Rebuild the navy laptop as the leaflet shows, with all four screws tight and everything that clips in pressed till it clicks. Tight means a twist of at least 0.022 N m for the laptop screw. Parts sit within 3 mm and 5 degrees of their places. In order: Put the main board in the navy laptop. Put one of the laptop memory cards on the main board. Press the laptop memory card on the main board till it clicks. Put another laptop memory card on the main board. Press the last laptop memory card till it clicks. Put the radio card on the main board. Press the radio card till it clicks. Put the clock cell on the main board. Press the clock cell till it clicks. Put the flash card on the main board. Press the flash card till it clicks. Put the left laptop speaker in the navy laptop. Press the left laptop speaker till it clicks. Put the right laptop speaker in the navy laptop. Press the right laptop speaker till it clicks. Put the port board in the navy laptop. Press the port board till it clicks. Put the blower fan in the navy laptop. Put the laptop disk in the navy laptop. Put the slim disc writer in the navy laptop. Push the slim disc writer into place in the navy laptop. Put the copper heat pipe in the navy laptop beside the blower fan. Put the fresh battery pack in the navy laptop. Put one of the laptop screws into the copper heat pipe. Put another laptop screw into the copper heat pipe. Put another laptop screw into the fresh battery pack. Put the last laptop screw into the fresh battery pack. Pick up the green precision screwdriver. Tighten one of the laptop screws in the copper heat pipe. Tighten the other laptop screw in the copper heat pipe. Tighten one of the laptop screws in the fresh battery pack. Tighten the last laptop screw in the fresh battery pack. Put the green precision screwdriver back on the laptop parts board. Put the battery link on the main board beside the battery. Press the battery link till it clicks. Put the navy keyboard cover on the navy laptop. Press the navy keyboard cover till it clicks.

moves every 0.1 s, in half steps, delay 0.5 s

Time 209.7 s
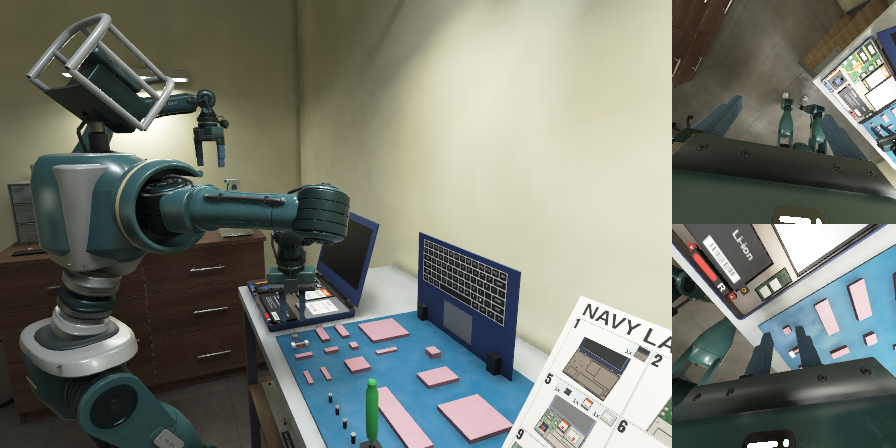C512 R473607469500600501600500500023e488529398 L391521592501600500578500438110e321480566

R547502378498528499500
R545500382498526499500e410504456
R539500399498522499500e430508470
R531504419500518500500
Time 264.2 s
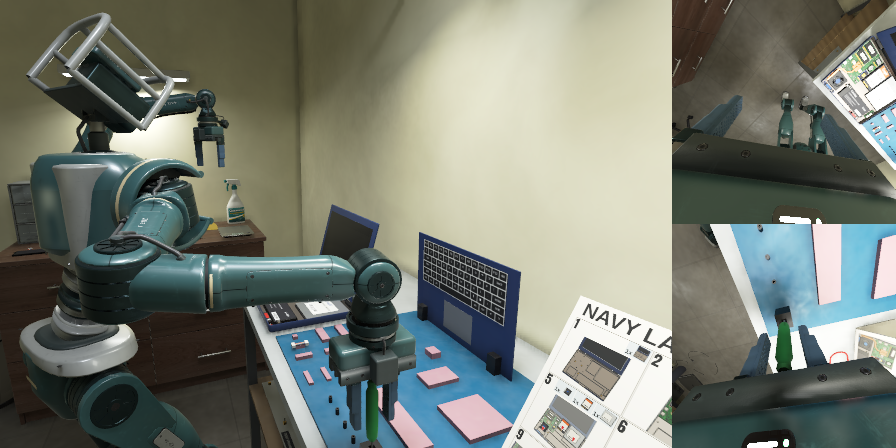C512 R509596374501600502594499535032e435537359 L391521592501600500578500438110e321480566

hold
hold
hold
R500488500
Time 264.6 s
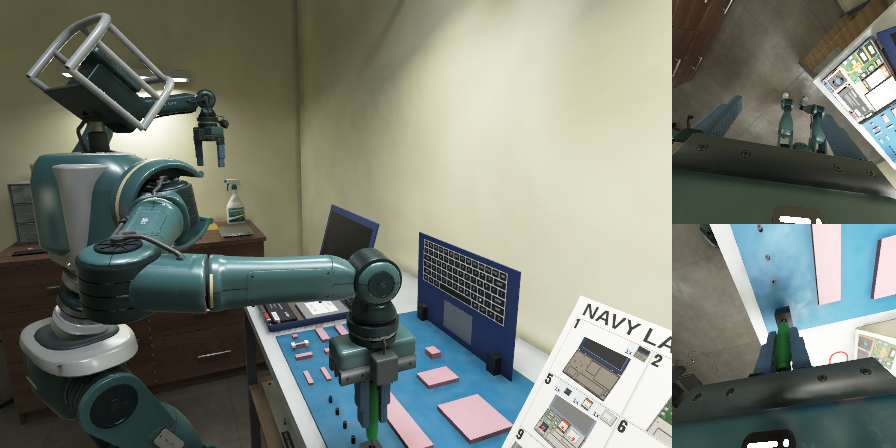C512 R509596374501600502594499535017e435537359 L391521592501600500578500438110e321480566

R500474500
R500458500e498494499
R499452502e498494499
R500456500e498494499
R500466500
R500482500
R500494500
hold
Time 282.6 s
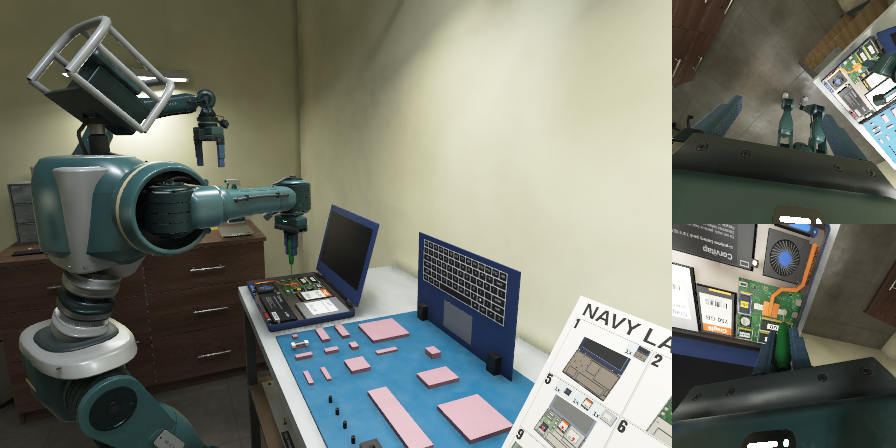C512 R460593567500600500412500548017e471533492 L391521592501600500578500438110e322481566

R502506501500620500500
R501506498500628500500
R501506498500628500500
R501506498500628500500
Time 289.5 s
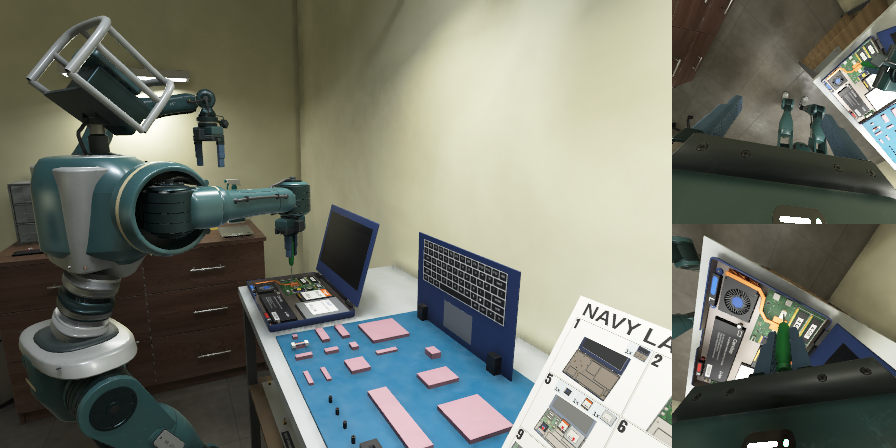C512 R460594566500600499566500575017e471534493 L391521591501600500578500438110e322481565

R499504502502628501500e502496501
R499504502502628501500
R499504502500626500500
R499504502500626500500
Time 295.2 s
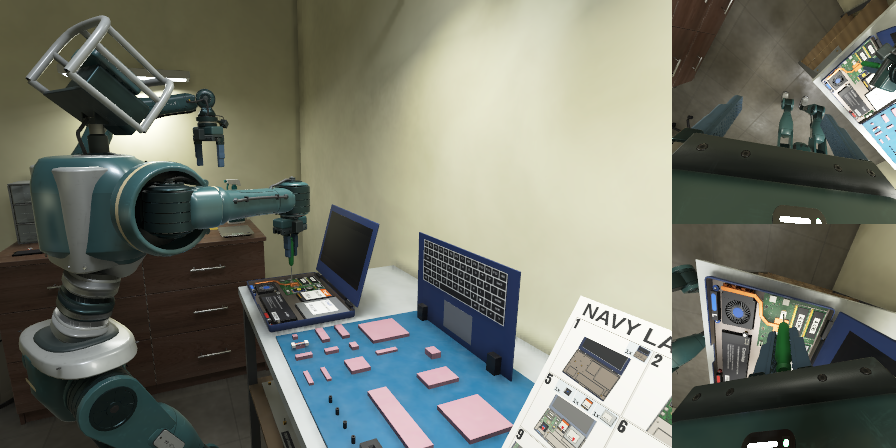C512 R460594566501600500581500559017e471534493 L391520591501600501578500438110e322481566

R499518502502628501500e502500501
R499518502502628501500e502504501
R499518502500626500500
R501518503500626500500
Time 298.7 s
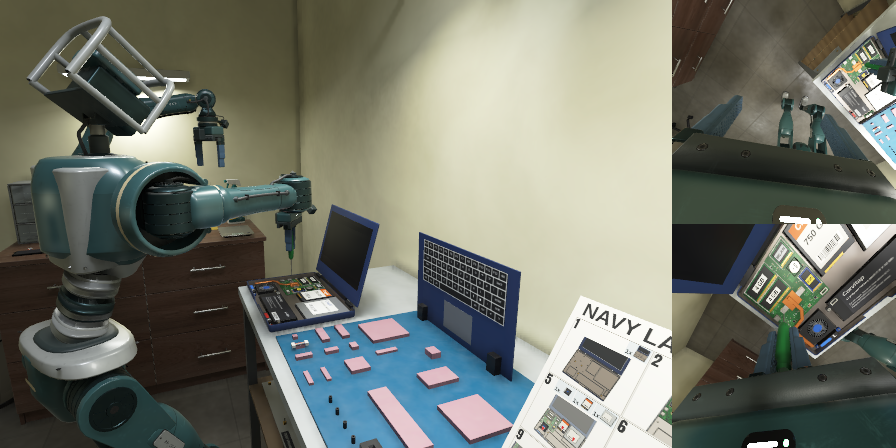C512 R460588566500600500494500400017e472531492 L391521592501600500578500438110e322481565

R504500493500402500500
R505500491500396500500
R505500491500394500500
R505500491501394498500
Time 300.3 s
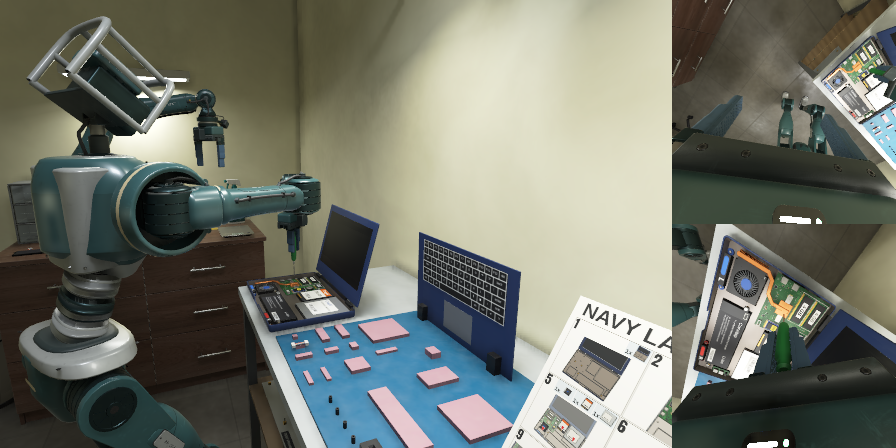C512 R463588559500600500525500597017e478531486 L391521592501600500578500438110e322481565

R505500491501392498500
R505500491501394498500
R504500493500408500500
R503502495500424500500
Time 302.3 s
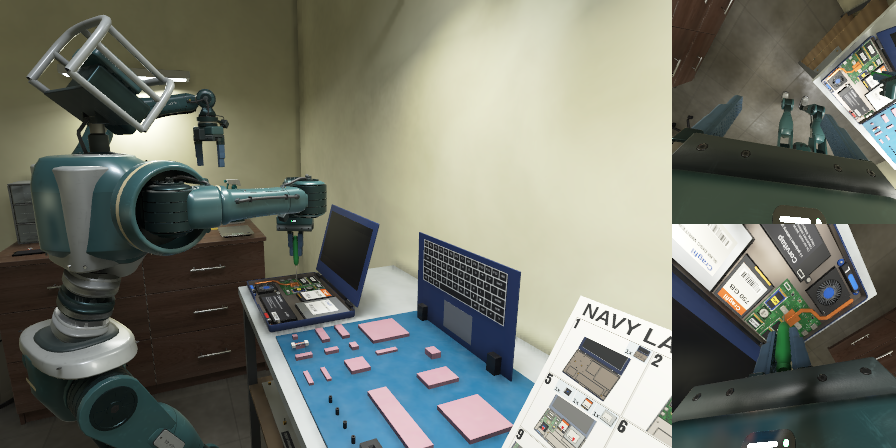C512 R465591554500600500400500510017e482532481 L391520592501600501578500438110e321480566

hold
hold
R500502500
R500506500500508500500
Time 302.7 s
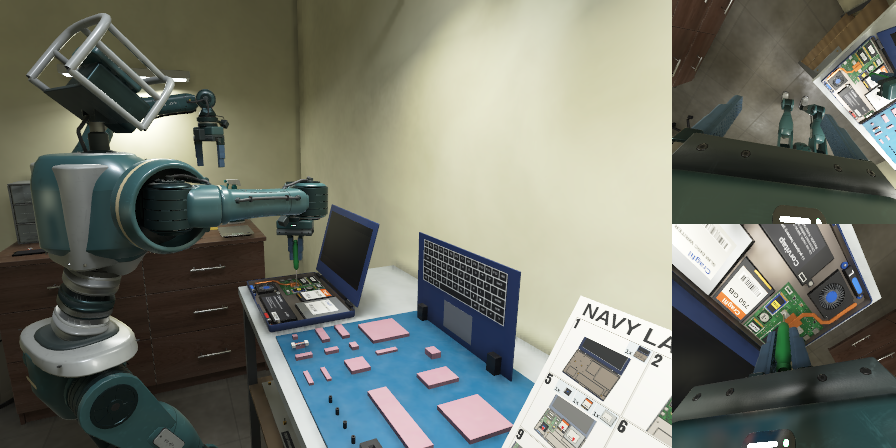C512 R465594553500600500400500510017e482533480 L391521592501600500578500438110e321480566

R500504500500548500500
R501504498500594500500
R501504498500620500500
R501504498499626502500
R501504498499626502500
R501504498499626502500
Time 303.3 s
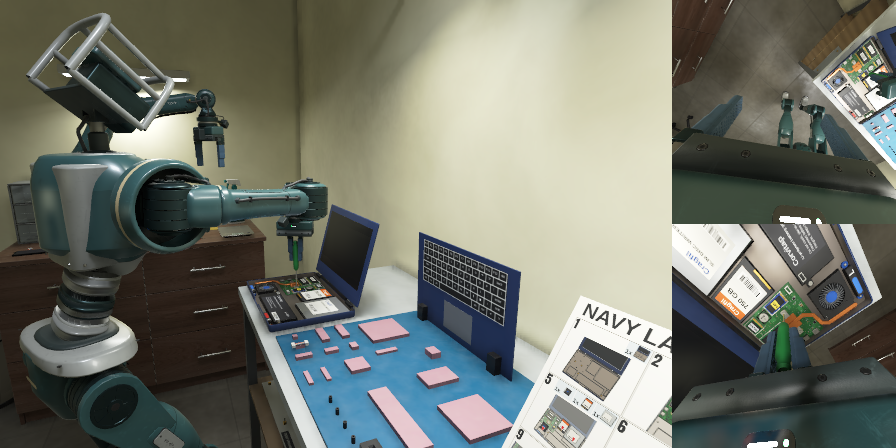C512 R465594554500600500401500515017e482534480 L391521592501600500578500438110e321480566

R501504498499626502500
R499504497499626502500
R499504497500626500500
R498504499500626500500
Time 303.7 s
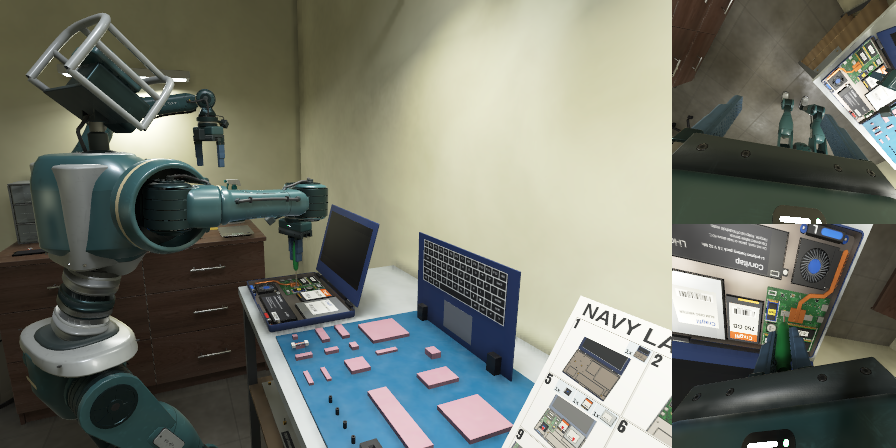C512 R465594553500600500445500584017e482534480 L391521592501600500578500438110e321480566

R500504500499626502500
R500504500499626502500
R498504499499626502500
R498504499500626500500
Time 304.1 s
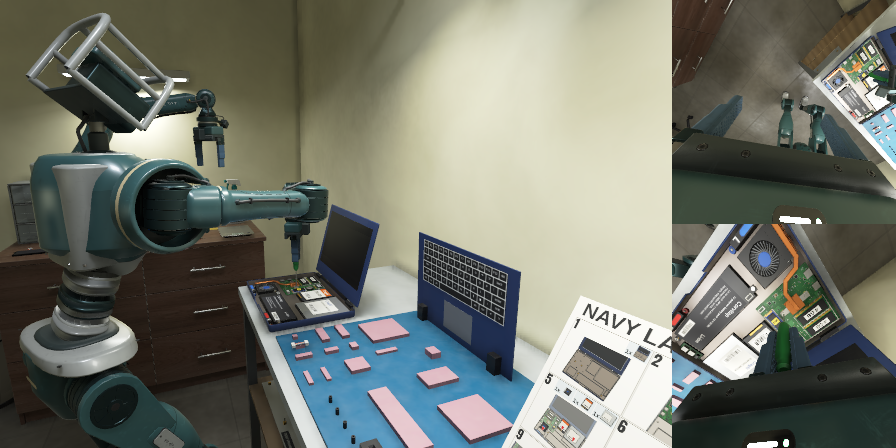C512 R465594553500600500531500595017e482535480 L391521592501600500578500438110e321480566

R498504499500626500500
R500504500499626502500
R500504500499626502500e499498502
R499504502499626502500
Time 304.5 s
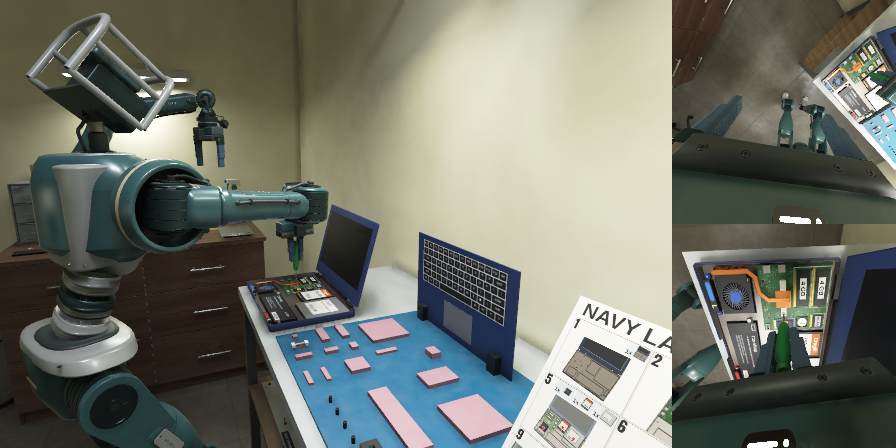C512 R465594553500600500594500534017e482536480 L391521592501600500578500438110e321480566

R499504502500626500500
R500504500500626500500
R502504501500626500500
R502504501499626502500
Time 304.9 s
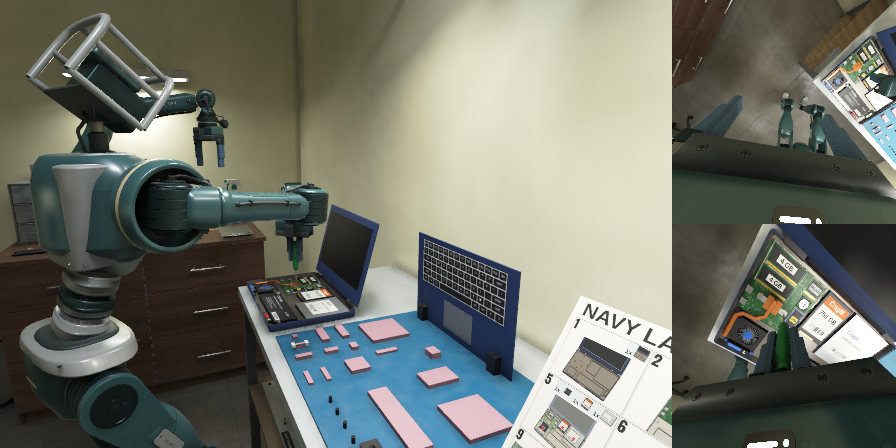C512 R465594553500600500585500448017e482536480 L391521592501600500578500438110e321480566

R502504501499626502500
R502504501500618500500
R502504501500576500500
hold
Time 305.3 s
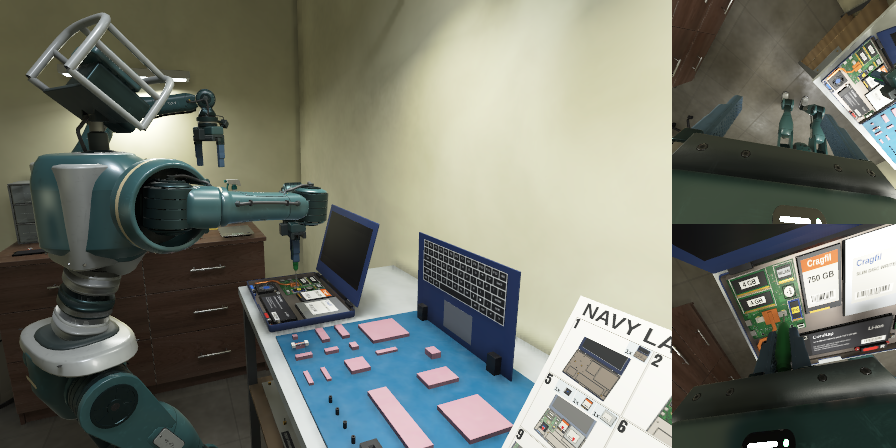C512 R464594553500600500512500401017e482537480 L391521592501600500578500438110e321480566

hold
hold
R501498498
R501494498500492500500
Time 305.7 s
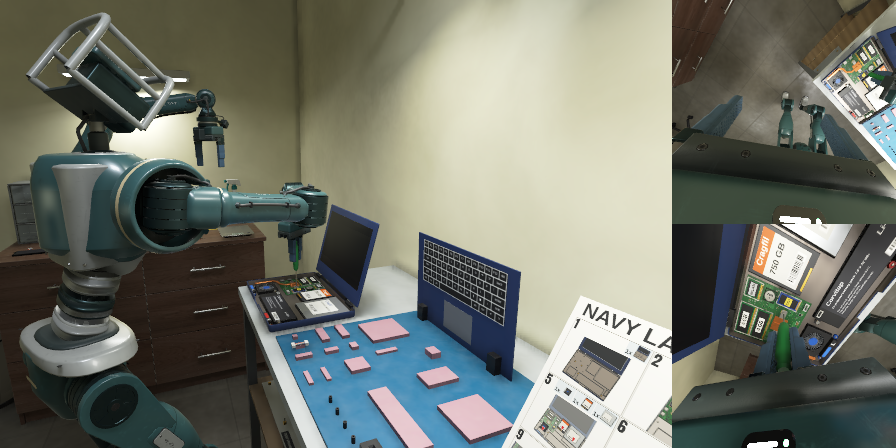C512 R464594553500600500434500425017e482538480 L391521592501600500578500438110e321480566

R500494500500450500500
R500496500500406500500
R500498500501382498500
R500498500501376498500
R498500499501374498500
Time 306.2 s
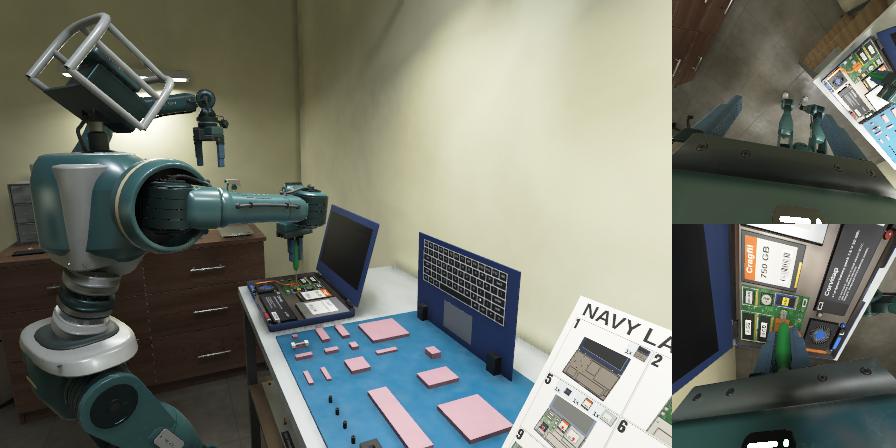C512 R465594553500600500431500428017e482538480 L391521592501600500578500438110e321480566

R498500499500374500500
R501500498500376500500
R503500499501376498500
R500500500501376498500
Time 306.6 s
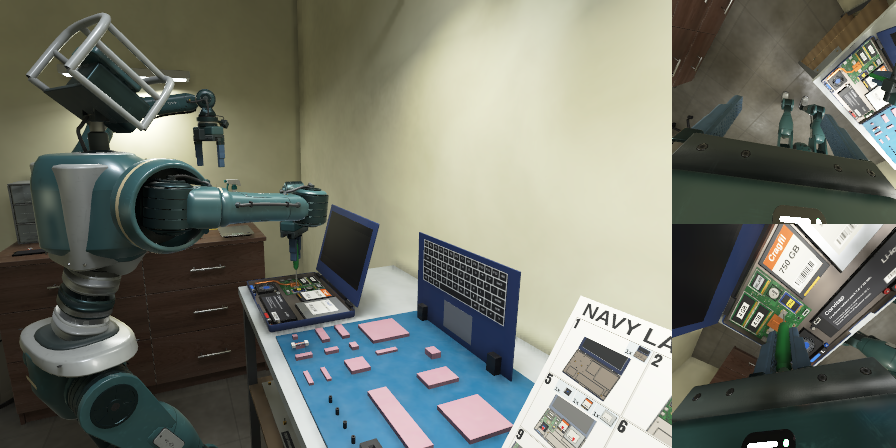C512 R465593553500600500490500401017e482537480 L391521592501600500578500438110e321480566

R500500500501374498500
R500500500500374500500
R503500499500376500500
R503500499500376500500
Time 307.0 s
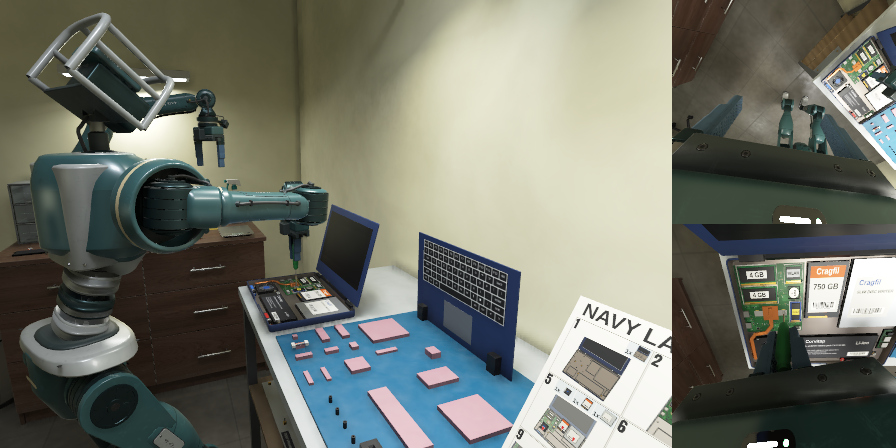C512 R465593553500600500571500430017e482536480 L391521592501600500578500438110e321480566

R503500499501374498500
R500500500501374498500
R500500500501376498500
R501500503498376499500
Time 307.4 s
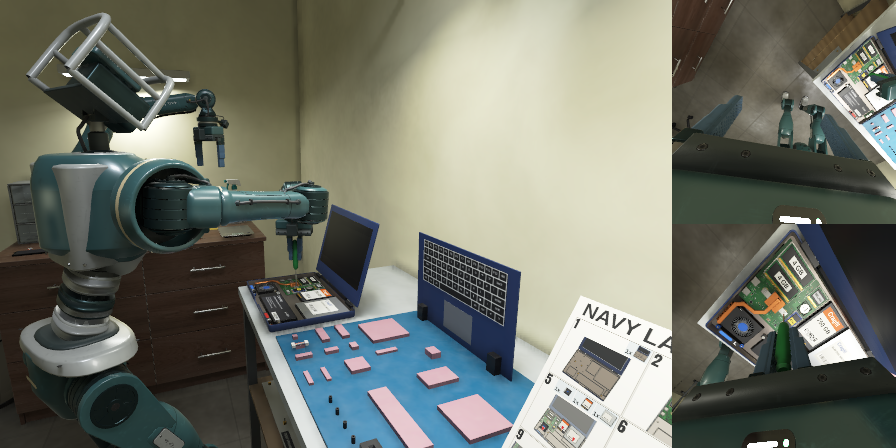C512 R465593553500600500599500513017e482535480 L391521592501600500578500438110e321480566

R501498503498374499500
R499498502500374500500
R500500500500374500500
R500500500500376500500
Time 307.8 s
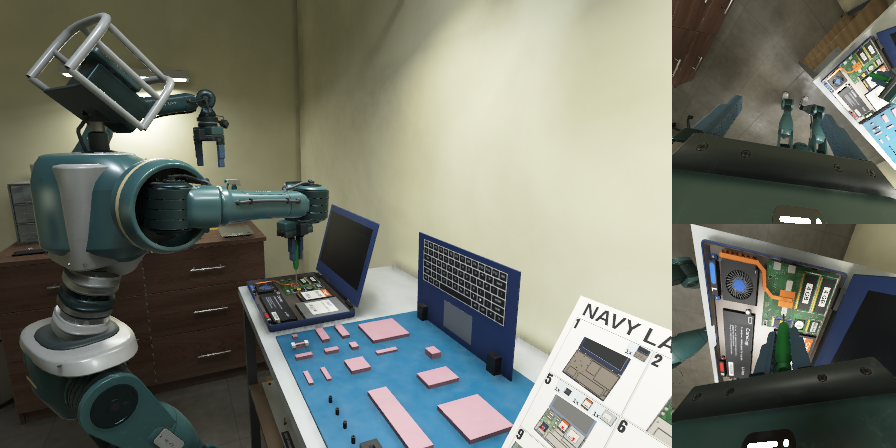C512 R465593553500600500552500585017e482535480 L391521592501600500578500438110e321480566

R499500502501376498500
R499500502501374498500
R500502500500382500500
R500506500500426500500
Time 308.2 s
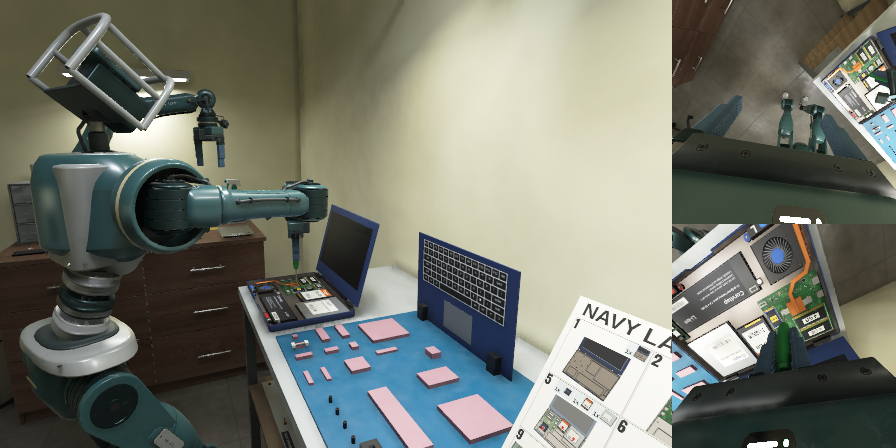C512 R465593553500600500465500594017e482534480 L391521592501600500578500438110e321480566

R500512500500478500500
R500510500500544500500
R501506498500596500500
R501506498500622500500
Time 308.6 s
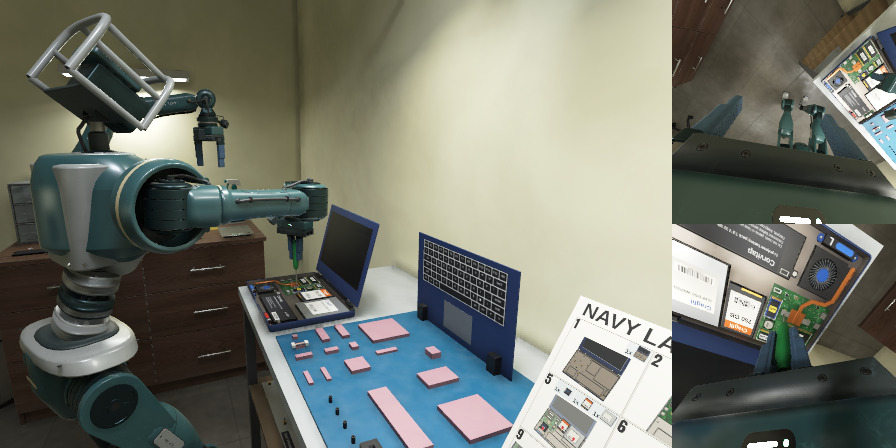C512 R465593553500600500405500532017e482534480 L391521592501600500578500438110e321480566

R501506498499626502500
R501506498499626502500
R501506498499628502500
R501506498499628502500
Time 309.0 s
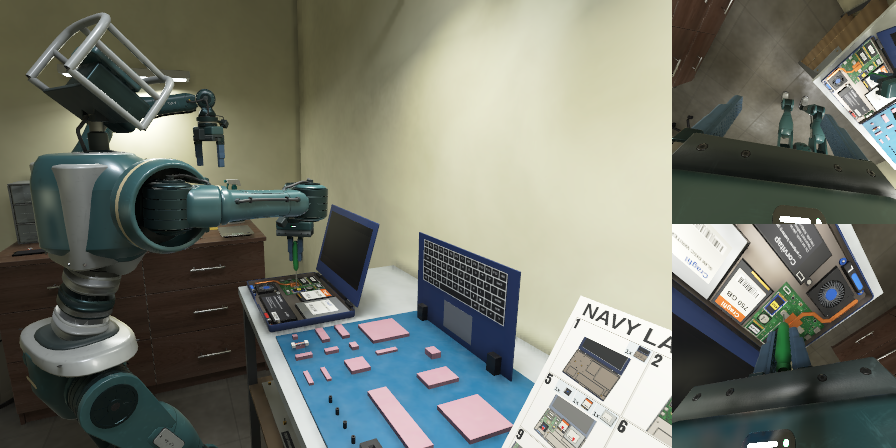C512 R465594553500600500405500532017e482534480 L391520591501600500578500438110e321480566

R501506498499628502500
R499506497500626500500e501500498
R499506497500628500500
R498506499499628502500
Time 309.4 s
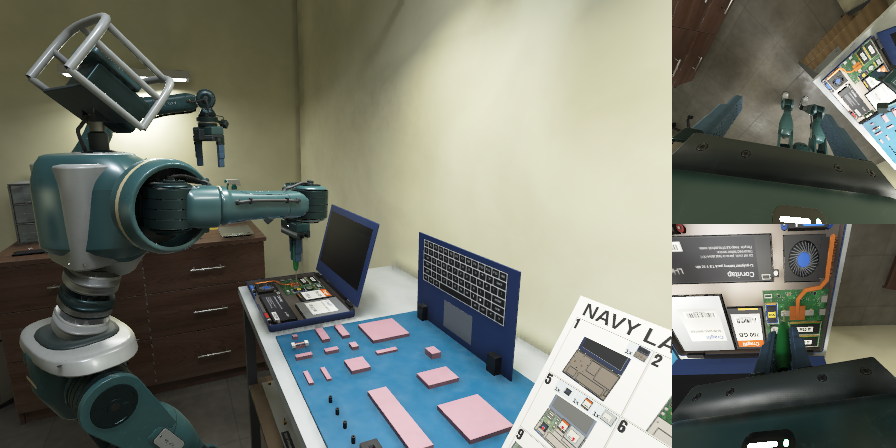C512 R465594553500600500465500593017e482535480 L391521592501600500578500438110e321480566

R500506500499628502500
R498506499499626502500
R498506499500628500500
R498506499500628500500
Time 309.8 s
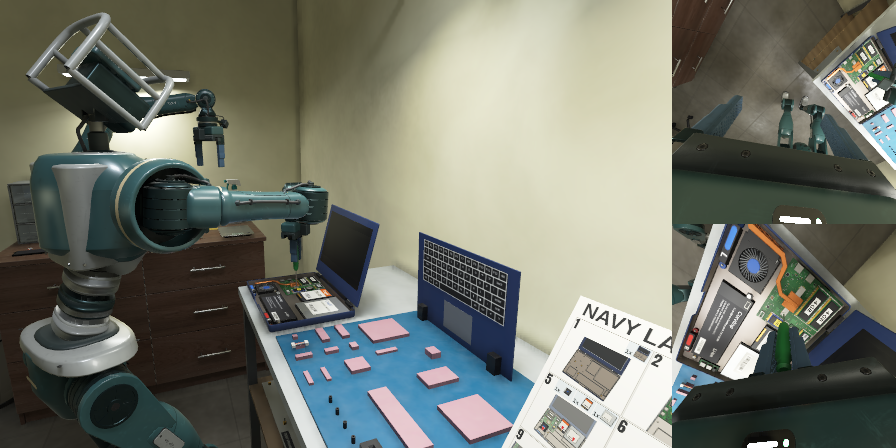C512 R465594553500600500551499586017e482535480 L391520592501600500578500438110e321480566

R500506500499628502500
R500506500499628502500
R499506502500628500500
R499506502500626500500e500502500
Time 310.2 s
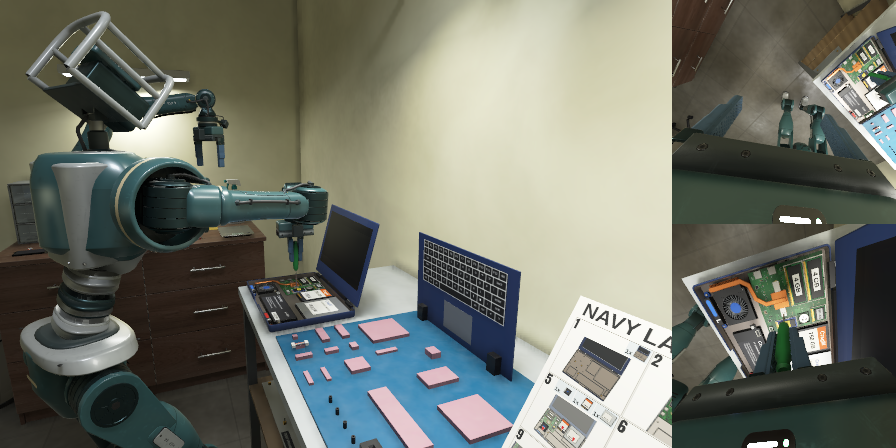C512 R465594553500600500599500514017e482536480 L391521592501600500578500438110e321480566

R502506501500626500500
R502506501499628502500
R502506501499628502500
R502506501500628500500
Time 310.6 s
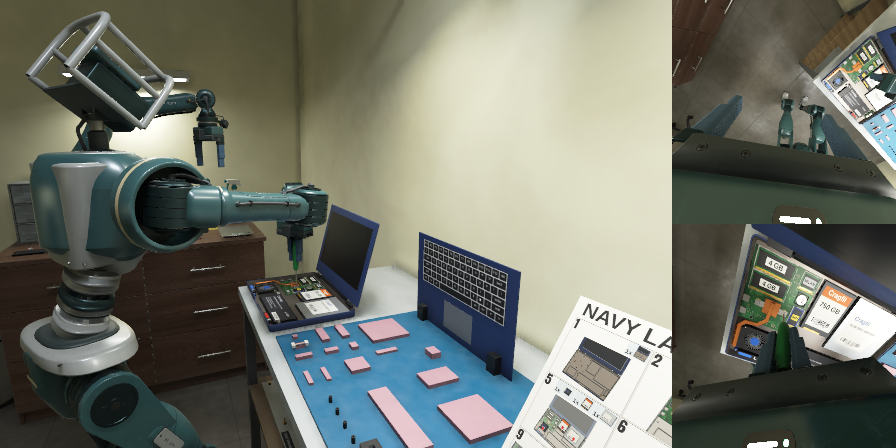C512 R464594553500600500572500430017e482537480 L391521592501600500578500438110e321480566

R502506501500620500500
R502506501500578500500
hold
hold
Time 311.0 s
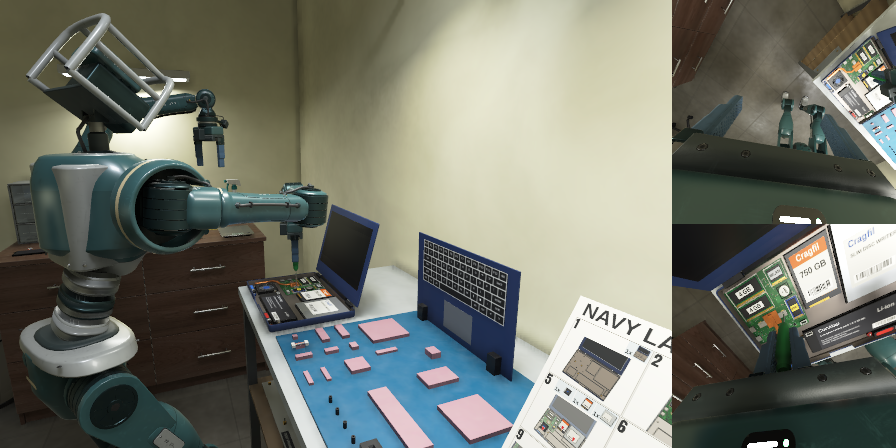C512 R464594553500600500490500400017e482538480 L391521592501600500578500438110e321480566

R501506498500502500500
hold
R501504498
R500500500
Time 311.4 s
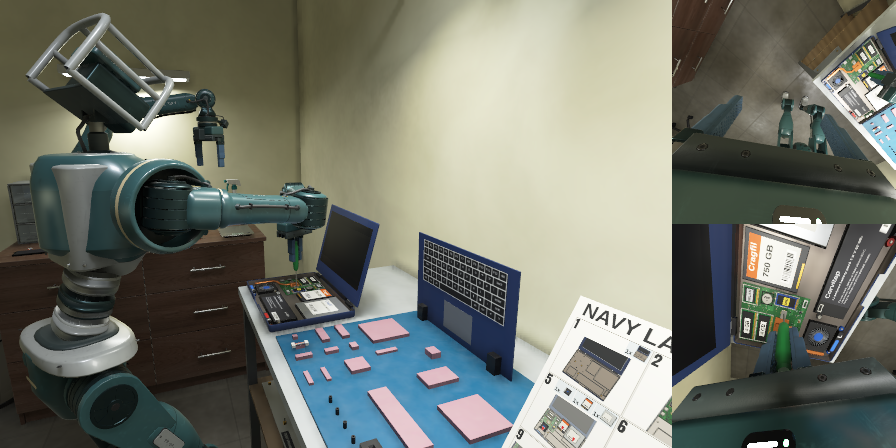C512 R465594554500600500431500428017e481539480 L391520591501600500578500438110e321480566

R500494500498494499500
R500492500500452500500
R500494500500404500500
R501500498500380500500
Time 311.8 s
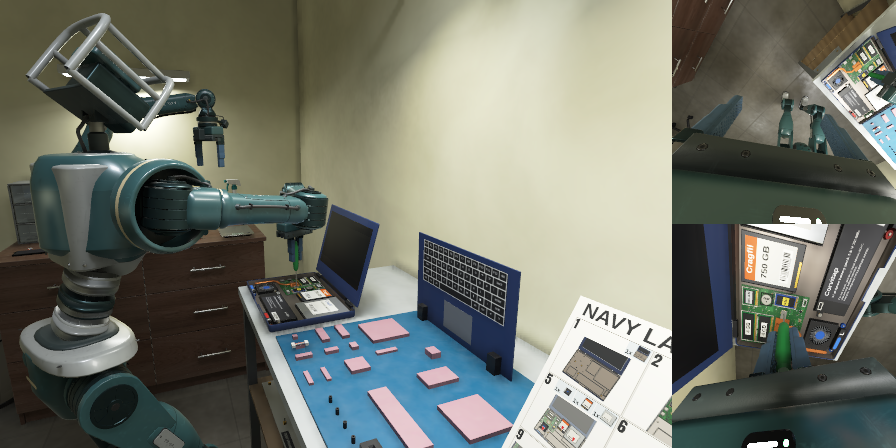C512 R465594553500600500430500428017e482539480 L391521592501600500578500438110e321480566

R498500499501376498500
R499500497501376498500
R501500498500376500500
R501500498500374500500
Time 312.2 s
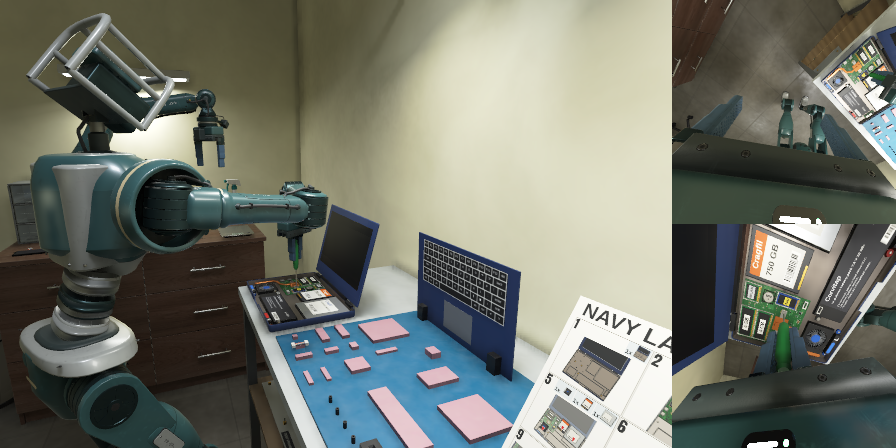C512 R465593553500600500458500409017e482538480 L391521592501600500578500438110e321480566

R500500500500374500500
R500500500501374498500
R500500500501376498500
R503500499500376500500
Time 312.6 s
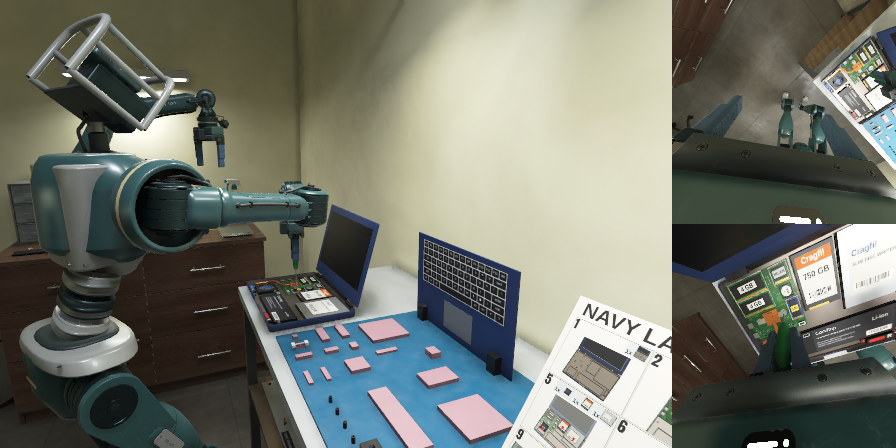C512 R464593553500600500544500410017e482537480 L391521592501600500578500438110e321480566

R503500499500374500500
R502500501500374500500
R500500500500376500500
R500500500500376500500
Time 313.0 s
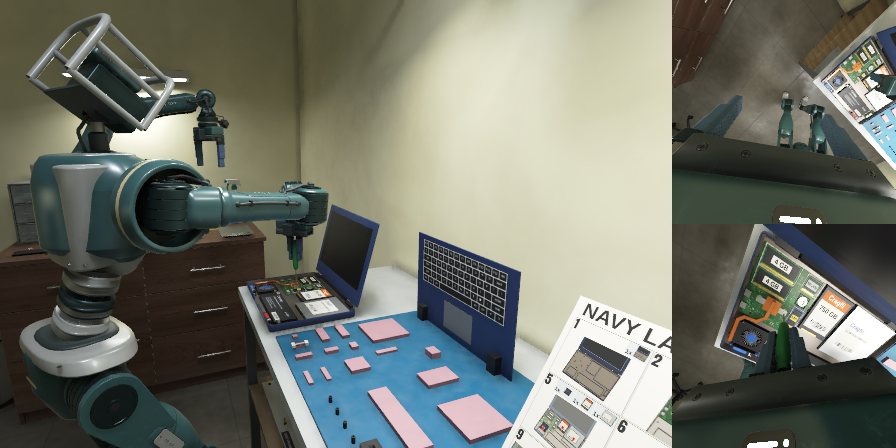C512 R465593553501600500598499479017e482536480 L391521592501600500578500438110e321480566

R502500501501374498500
R502500501501374498500
R502500501500376500500
R499500502500376500500
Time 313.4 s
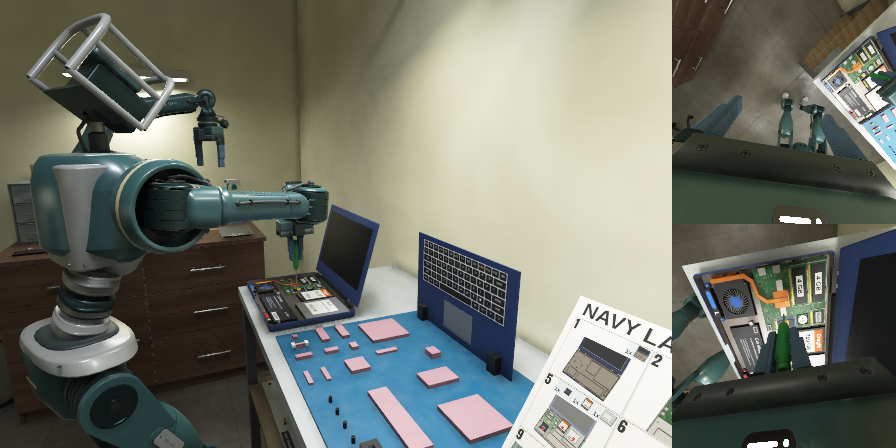C512 R465593553500600500577500563017e482535480 L391521592501600500578500438110e321480566

R499498502500374500500
R499498502501374498500
R499500502501376498500
R499500502501374498500
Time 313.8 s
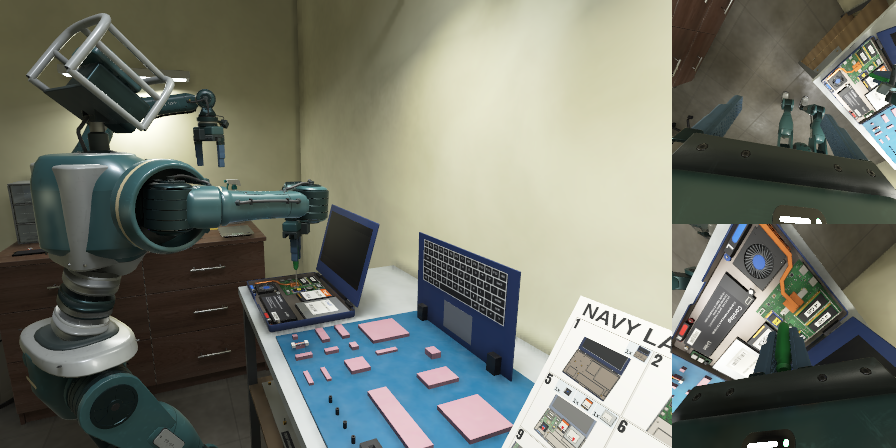C512 R465593553500600500499500600017e482535480 L391521592501600500578500438110e321480566

R500500500498382499500
R500506500498424499500
R500512500500478500500
R500510500500544500500
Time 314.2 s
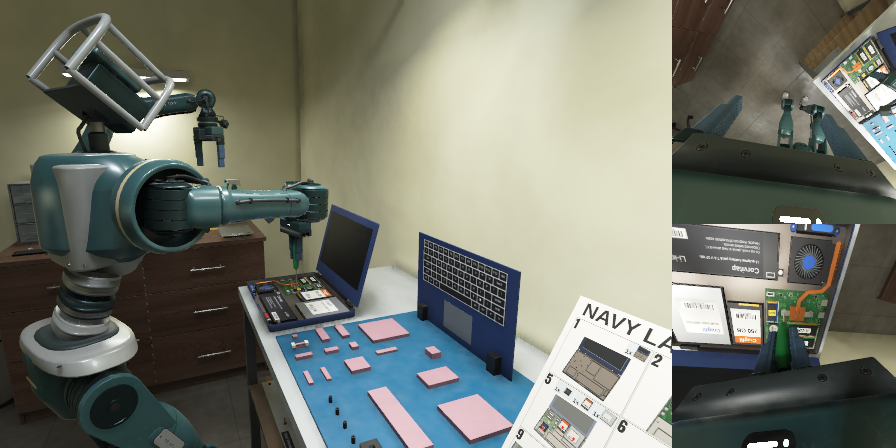C512 R465593553500600501421500561017e482534480 L391521592501600500578500438110e321480566

R501506498500596500500
R501506498500622500500
R501506498500626500500
R501506498499628502500
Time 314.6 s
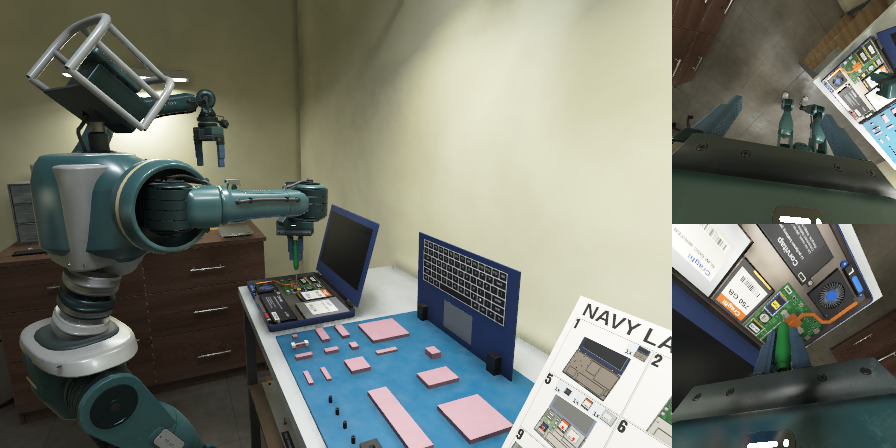C512 R465594554500600500401500511017e482535480 L391521592501600500578500438110e321480566

R501506498499628502500
R501506498499628502500
R499506497500626500500e502500496
R499506497500626500500
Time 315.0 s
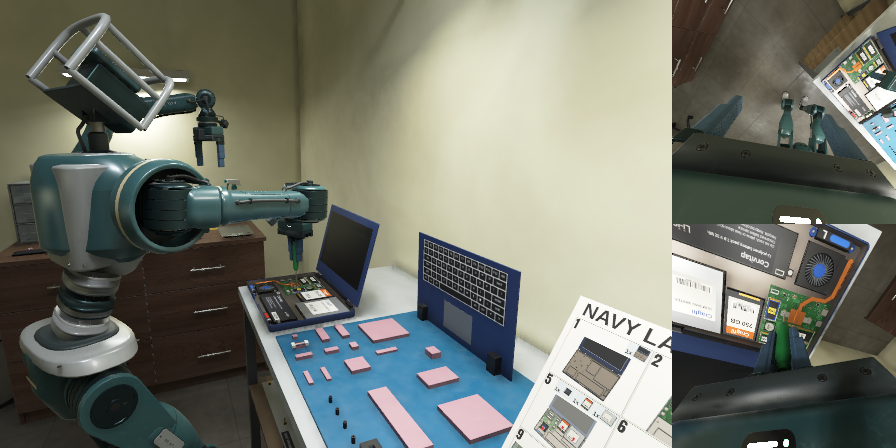C512 R465594553500600500436500577017e482535480 L391521591501600500578500438110e321480566

R499506497500628500500
R499506497499628502500
R498506499499628502500
R498506499499628502500
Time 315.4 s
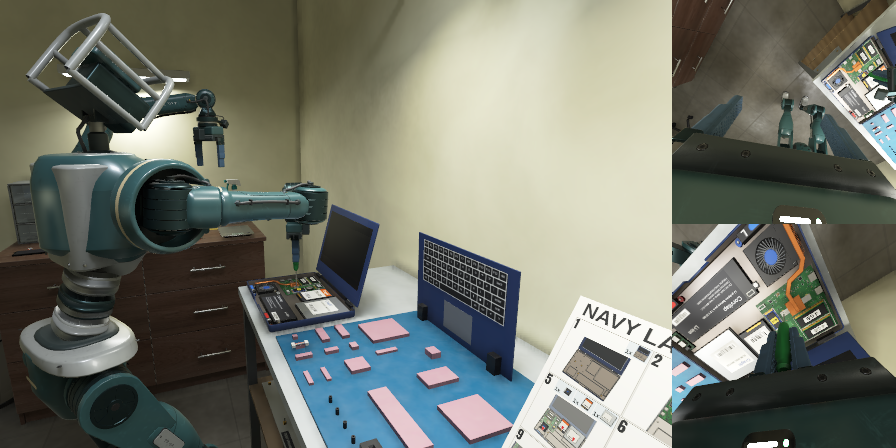C512 R465594553500600500520500598017e482535480 L391521591501600500578500438110e321480566

R498506499500628500500
R498506499500626500500
R500506500499626502500
R500506500501628503500
